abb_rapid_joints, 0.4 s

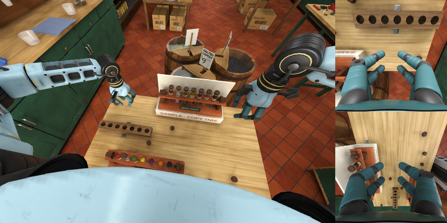R joints 119 63 -113 126 -78 85 61, 384 -221 312, 0 0 -100, -100 2 0, 30, tips 19 -23 131, 19 23 131, -19 23 131, -19 -23 131. L joints 89 63 -106 107 -95 74 134, 446 284 171, -1 -1 -100, 0 100 -1, 26, tips 18 21 132, 19 -21 132, -19 -22 131, -19 22 131. Torso joints 803. Base. Head 9 59. Camera 120 11 686, 50 8 -86, 16 -99 0
T_ROB_R: MoveAbsJ [119.1,63.2,-113.1,126.1,-78.0,85.1,60.7], vmax, fine, tool0;
T_ROB_R: g_MoveTo 30.1;
T_ROB_R: Set_thumb [18.5,-23.1,130.9];
T_ROB_R: Set_index [18.6,23.2,131.1];
T_ROB_R: Set_middle [-18.6,23.0,131.2];
T_ROB_R: Set_ring [-18.6,-22.8,131.0];
T_ROB_L: MoveAbsJ [88.8,63.4,-106.1,106.8,-95.1,73.8,134.1], vmax, fine, tool0;
T_ROB_L: g_MoveTo 25.6;
T_ROB_L: Set_thumb [18.2,21.2,131.6];
T_ROB_L: Set_index [18.6,-20.6,131.5];
T_ROB_L: Set_middle [-18.6,-22.2,131.2];
T_ROB_L: Set_ring [-18.6,22.1,131.3];
Set_torso [802.7];
Set_base [0.0,0.0,0.0];
Set_head [9.1,59.4];

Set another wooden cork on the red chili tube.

T_ROB_R: g_MoveTo 29.6;
T_ROB_R: Set_thumb [18.5,-22.9,130.9];
T_ROB_R: Set_index [18.6,23.6,131.3];
T_ROB_R: Set_middle [-18.6,22.4,130.4];
T_ROB_R: Set_ring [-18.6,-22.4,130.4];
T_ROB_L: MoveAbsJ [82.6,61.2,-106.7,83.6,-91.0,66.6,113.1], vmax, fine, tool0;
T_ROB_L: g_MoveTo 27.5;
T_ROB_L: Set_thumb [18.2,21.9,131.6];
T_ROB_L: Set_index [18.6,-22.1,131.5];
T_ROB_L: Set_middle [-18.6,-21.9,131.2];
T_ROB_L: Set_ring [-18.6,21.7,131.1];
Set_head [9.2,59.4];
